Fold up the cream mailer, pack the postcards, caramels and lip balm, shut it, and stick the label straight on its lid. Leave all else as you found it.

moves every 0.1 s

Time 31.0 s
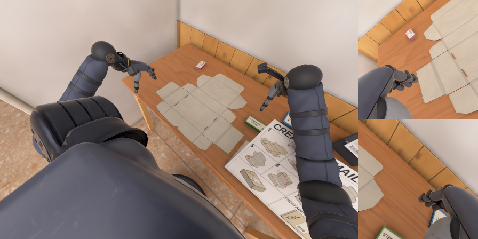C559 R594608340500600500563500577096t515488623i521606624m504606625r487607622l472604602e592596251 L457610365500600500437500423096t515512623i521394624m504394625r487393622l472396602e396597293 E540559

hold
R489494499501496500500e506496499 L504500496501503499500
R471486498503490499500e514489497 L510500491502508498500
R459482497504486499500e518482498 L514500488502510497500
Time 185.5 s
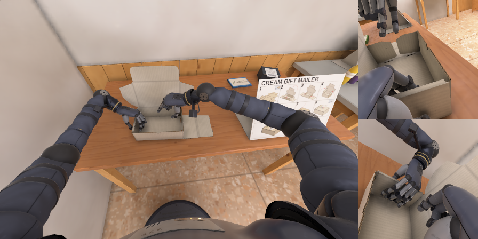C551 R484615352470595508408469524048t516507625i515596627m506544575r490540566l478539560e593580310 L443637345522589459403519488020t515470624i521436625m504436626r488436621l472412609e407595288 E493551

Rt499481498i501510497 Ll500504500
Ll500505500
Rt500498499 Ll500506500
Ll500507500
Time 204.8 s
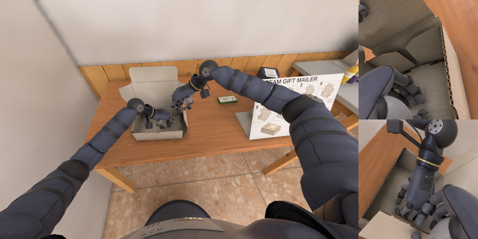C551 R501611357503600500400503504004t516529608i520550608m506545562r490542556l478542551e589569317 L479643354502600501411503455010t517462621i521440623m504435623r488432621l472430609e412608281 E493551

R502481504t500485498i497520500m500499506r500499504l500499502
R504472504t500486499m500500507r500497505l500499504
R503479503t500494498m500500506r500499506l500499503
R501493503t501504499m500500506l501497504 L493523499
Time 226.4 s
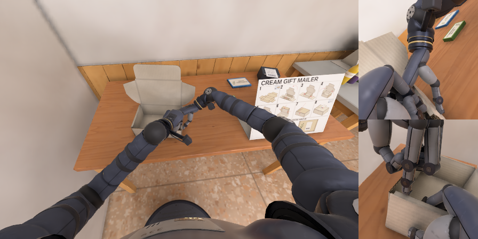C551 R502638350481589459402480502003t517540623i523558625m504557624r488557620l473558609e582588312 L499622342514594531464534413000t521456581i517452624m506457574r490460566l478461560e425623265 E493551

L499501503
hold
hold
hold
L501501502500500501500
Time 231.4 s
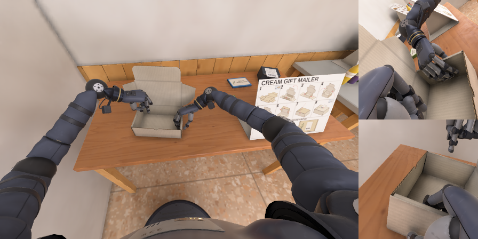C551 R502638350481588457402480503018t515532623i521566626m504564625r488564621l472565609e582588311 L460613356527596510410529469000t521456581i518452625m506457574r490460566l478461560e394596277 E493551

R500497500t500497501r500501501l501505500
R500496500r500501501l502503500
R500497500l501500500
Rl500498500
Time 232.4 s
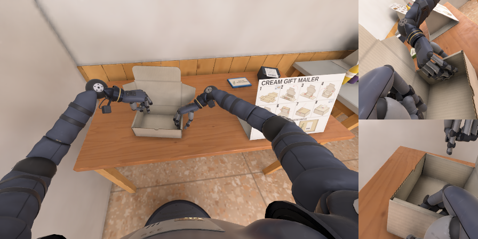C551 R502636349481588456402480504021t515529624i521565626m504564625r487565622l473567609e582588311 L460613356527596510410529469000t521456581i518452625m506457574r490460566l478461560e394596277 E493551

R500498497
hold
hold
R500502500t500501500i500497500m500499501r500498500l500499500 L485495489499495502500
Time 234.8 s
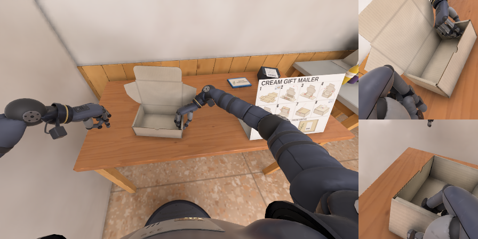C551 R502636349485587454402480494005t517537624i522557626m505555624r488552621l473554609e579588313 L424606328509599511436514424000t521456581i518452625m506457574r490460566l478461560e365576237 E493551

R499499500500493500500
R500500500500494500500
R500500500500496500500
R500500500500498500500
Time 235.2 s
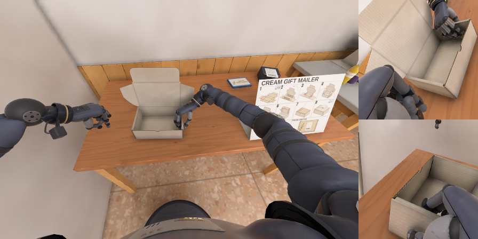C551 R502637349489587453403480487005t517537624i522557626m505555624r488552621l473554609e575587314 L424606328509599511436514424000t521456581i518452625m506457574r490460566l478461560e365576237 E493551

hold
R500499500501499500500
hold
hold
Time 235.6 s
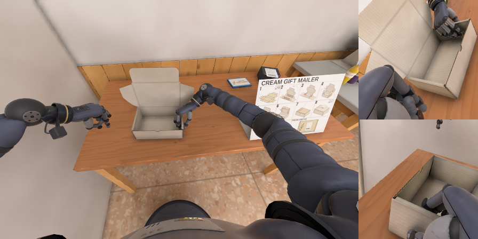C551 R502636349489588453403481486005t517537624i522557626m505555624r488552621l473554609e574587315 L424606328509599511436514424000t521456581i518452625m506457574r490460566l478461560e365576237 E493551

R501499500t499513495i499491496m500499499r500499500
R502498500t500505499i500497499m500499500
R502497500t500499500i500501500m500501500r500501500l500501500
R501496500t500498500i500502500m500502500r500502500l500503500
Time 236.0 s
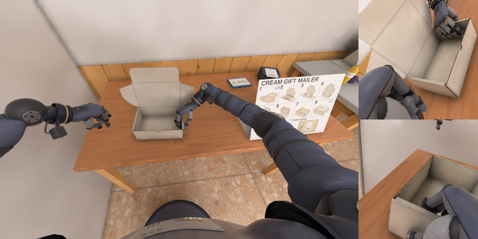C551 R503636349489588453403481486007t517535624i522558626m505556625r488553622l473555609e575587315 L424606328509599511436514424000t521456581i518452625m506457574r490460566l478461560e365576237 E493551

R500492500t500497500i500503500m500504500r500504500l500504500
R500488499501501500500t500496500i500504500m500505500r500505500l500505500
R500479497506503498500t499492500i500508500m500509501r500508499l500509500e521489498
R501472495512506497500t499494500r500509500l500509500e533483496
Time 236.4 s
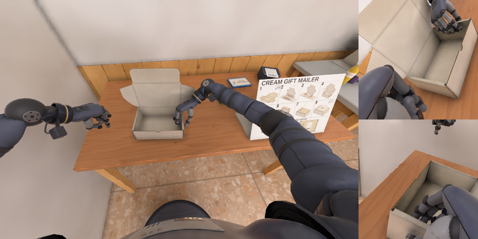C551 R503628348490591460402483488020t516529624i522565626m504564625r488560621l473563609e579584314 L424606327509599511436514424000t521456581i518452625m506457574r490460566l478461560e365576237 E493551

R503472494514509497500r500509500l500509500
R506476493512511498500m500502500
R511480493509513499500r500503500
R514484494507515499500
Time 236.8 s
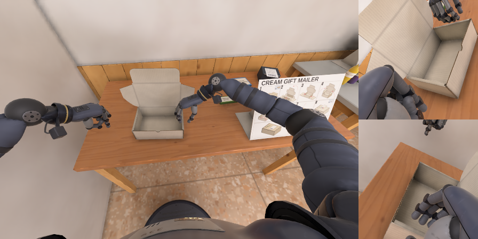C551 R506619346487597478401487503026t516527624i522568626m504567625r488567621l473569609e595578310 L424606328509599511436514424000t521456581i518452625m506457574r490460566l478461560e365576237 E493551

R515487494507517499500
R515487494507517500500
R516487494506516500500
R516487494506516499500
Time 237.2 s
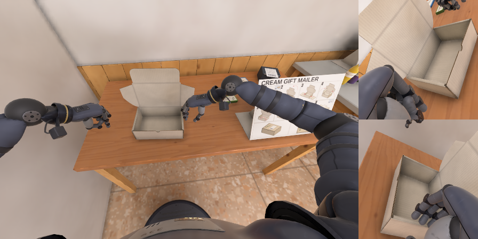C551 R513613344484598492405487527026t516527624i522568626m504567625r488567621l473570609e609573302 L424606328509599511436514424000t521456581i518452625m506457574r490460566l478461560e365576237 E493551

R515487494507516499500
R514487494507516499500
R515487494506517499500
R514488494506516500500
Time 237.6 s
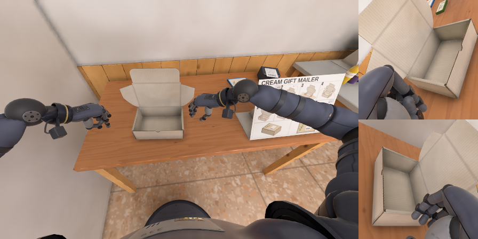C551 R519607342485599506414484549026t516527624i522568626m504567625r488567621l473570609e618568293 L424606328509599511436514424000t521456581i518452625m506457574r490460566l478461560e365576237 E493551

R508492496504509500500e510492490
hold
hold
hold
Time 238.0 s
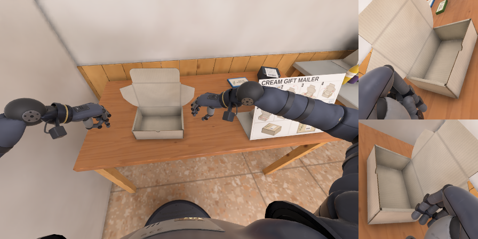C551 R521605342485598509417483552026t516527624i522568626m504567625r488567621l473570609e621566291 L424606328509599511436514424000t521456581i518452625m506457574r490460566l478461560e365576237 E493551

R509480501499501500500 L497480500497498503500
R518460501499502500500 L494459500495496505500
R522452501500503499500 L496451500495496504500
R521453500 L498452500496497503500
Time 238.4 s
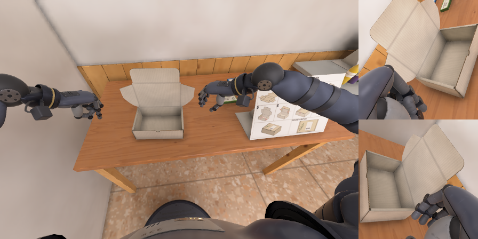C551 R528589342486599510418483555026t516527624i522568626m504567625r488568621l473570609e623560288 L422589328503600505440506420000t521456581i518452625m506457574r490460566l478461560e365574244 E493551

R520453501499502499500 L501453501499498501500
R520453502499503499500 L505453501502500499500
R521453501499503499500 L508453500503501498500
R521453501499502499500 L508453499503501497500
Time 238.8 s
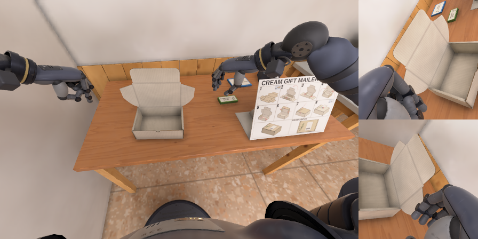C551 R537568343488599509420485559026t516527624i522568626m504567625r488568621l473570609e626553286 L424568328505600508440509420000t521456581i518452625m506457574r490460566l478461560e367570254 E493551

R521453501499502499500 L509453499503501497500
R519456501499502499500 L508457500503501497500
R511473501e499489501 L505474501
L502492500
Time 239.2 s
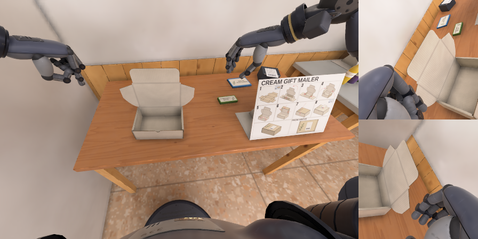C551 R544554343489599508421486560026t516527624i522568626m504567625r488568621l473570609e625549286 L427553328508599511440514421000t521456581i518452625m506457574r490460566l478461560e369565263 E493551

R500500500
hold
L500500500
hold
R500500501 L500499499
R500500501
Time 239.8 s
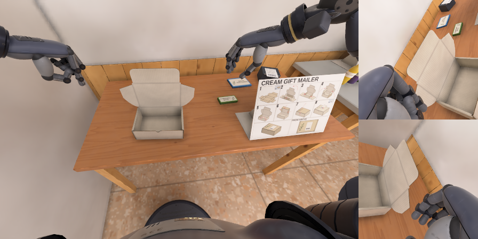C551 R544554343489599508421486560026t516527624i522568626m504567625r488568621l473570609e625548286 L427553328508599511440514421000t521456581i518452625m506457574r490460566l478461560e370565263 E493551

hold
hold
B500500497
B500500486
B500500469
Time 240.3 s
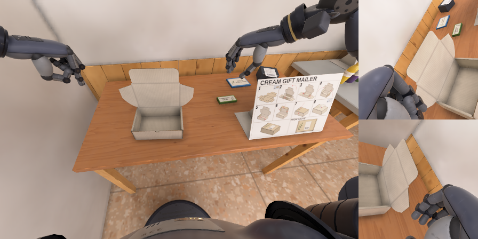C551 R544554343489599508421486560026t516527624i522568626m504567625r488568621l473570609e626548286 L427553328508599511440514421000t521456581i518452625m506457574r490460566l478461560e370565263 E493551

R502500500 L502499500 B500500454
R504500500 B500500443
L503500501 B500500435
R501500499500501500500 L501500500500501500500 B500500431
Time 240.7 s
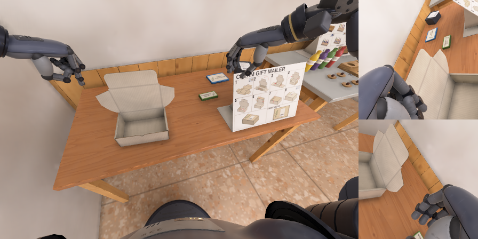C551 R544554343489599508421486560026t516527624i522568626m504567625r488568621l473570609e625548286 L427553328508599511440514421000t521456581i518452625m506457574r490460566l478461560e370565263 E493551

B500500432
B500500437
B500500445
B500500457
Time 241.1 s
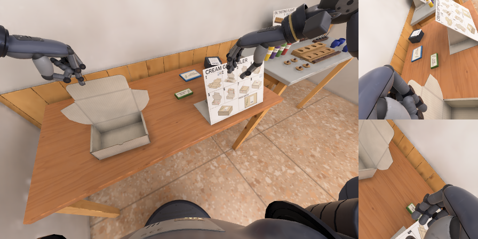C551 R544554343489599508422486561026t516527624i522568626m504567625r488568621l473570609e625548286 L427553328508599511439514422000t521456581i518452625m506457574r490460566l478461560e370565263 E493551

B500500471
R498499500 B501500487
R497499500 L498500499 B506500497
B518500501
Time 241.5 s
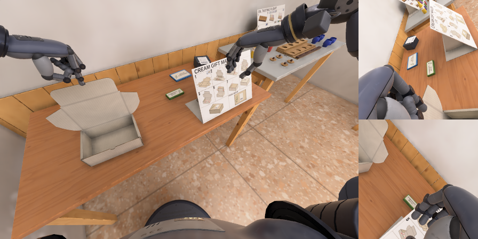C551 R544553344489599508422486561026t516527624i522568626m504567625r488568621l473570609e625548287 L427553328508599511439514422000t521456581i518452625m506457574r490460566l478461560e369565264 E493551

L498501502500499500500 B532500501
R500503506 B545500500
B553500499
B557500499
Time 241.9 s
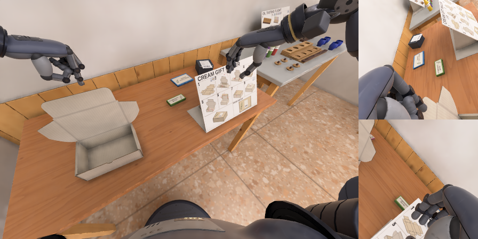C551 R544554344489599508422486561026t516527624i522568626m504567625r488568621l473570609e625548286 L427553327508599511440514421000t521456581i518452625m506457574r490460566l478461560e369565263 E493551

B557500499
B552500500
B544500500
L501499498 B532500500
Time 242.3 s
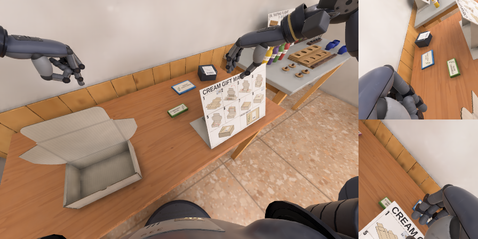C551 R544554343489599508422487561026t516527624i522568626m504567625r488568621l473570609e625548285 L427554327508599511440513421000t521456581i518452625m506457574r490460566l478461560e370564262 E493551

B517500500
B505500502
B500500509
B499500519
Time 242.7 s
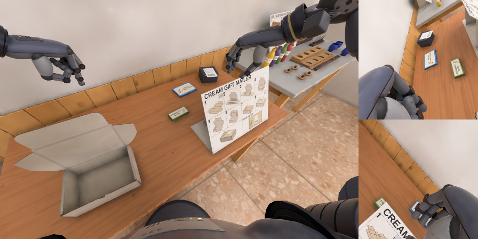C551 R544554344489599508422486561026t516527624i522568626m504567625r488568621l473570609e625548286 L427553328508599511440514421000t521456581i518452625m506457574r490460566l478461560e369565263 E493551

L499501501 B499500529
R497501503500499500500 L498502502 B500500537
B500500545
B500500552
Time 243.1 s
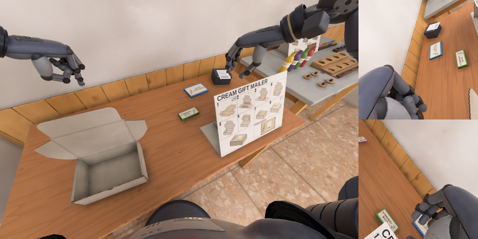C551 R544554344489599508421486560026t516527624i522568626m504567625r488568621l473570609e625548286 L427553327508599511440514421000t521456581i518452625m506457574r490460566l478461560e369565262 E493551

L499499498 B500500559
B500500565
B500500571
R499500500 B500500575
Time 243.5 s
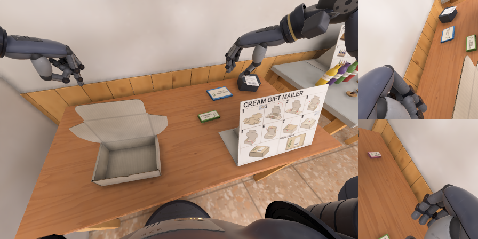C551 R543554344489599508421486560026t516527624i522568626m504567625r488568621l473570609e625548286 L427553327508599511440514421000t521456581i518452625m506457574r490460566l478461560e369565262 E493551

L499500499 B500500577
B500500578
B500500580
R500500500 B500500580
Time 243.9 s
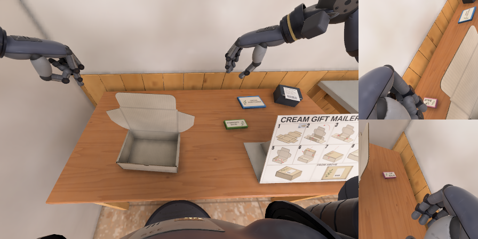C551 R543554344489599508421486560026t516527624i522568626m504567625r488568621l473570609e625548286 L427553327508599511440514421000t521456581i518452625m506457574r490460566l478461560e369565262 E493551

B500500578
B500500575
B500500571
B500500566
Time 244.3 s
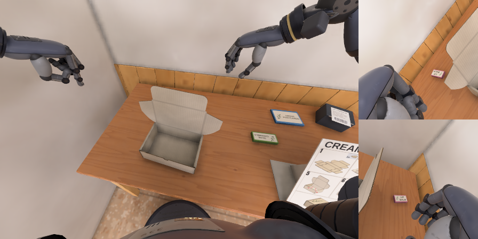C551 R543554344489599508421486560026t516527624i522568626m504567625r488568621l473570609e625548286 L427553327508599511440514421000t521456581i518452625m506457574r490460566l478461560e369565262 E493551

B500500561
B500500554
L501500500 B500500547
B500500538
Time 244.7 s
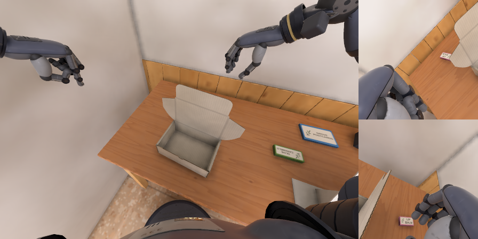C551 R543554344489599508421486560026t516527624i522568626m504567625r488568621l473570609e625548286 L427553327508599511440514421000t521456581i518452625m506457574r490460566l478461560e370565262 E493551

B500500530
R502500499 B500500520
L501499501 B500500511
L502499501
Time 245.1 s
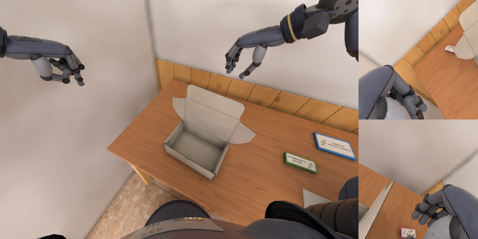C551 R544554344489599508421486560026t516527624i522568626m504567625r488568621l473570609e625548286 L427553327508599511440514421000t521456581i518452625m506457574r490460566l478461560e370565263 E493551

hold
R501500500
hold
hold
E499500
